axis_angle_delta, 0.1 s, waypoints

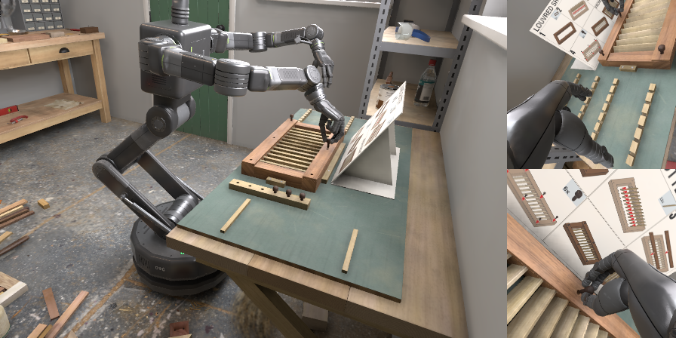R 638 -128 876, 0 -16 -99, 100 -6 1, 8, tips 15 34 124, 24 55 125, 6 58 125, -10 43 56, -22 42 51. L 547 340 963, 0 -1 -100, -66 75 0, 96, tips 15 12 123, 24 -106 124, 6 -106 125, -10 -40 66, -22 -39 60. Base. Camera 642 -1271 1333, -20 86 -47, 97 26 5

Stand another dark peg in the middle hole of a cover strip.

right position: 0.0 0.0 -0.8; rotation: -0.74 0.67 0.11 0.3; gripper: 0.0; thumb: 0.0 0.8 -0.2; index: -0.1 -0.4 -0.1; middle: 0.0 -0.5 -0.2; ring: 0.1 -0.1 0.0; little: 0.0 0.0 0.0
left position: 0.0 0.0 0.0; rotation: 0.91 0.22 -0.35 0.7; thumb: 0.0 0.0 0.0; index: 0.0 0.0 0.0; middle: 0.0 0.0 0.0; ring: 0.0 0.0 -0.1; little: 0.0 0.0 0.0
base: 0.0 0.1 0.0
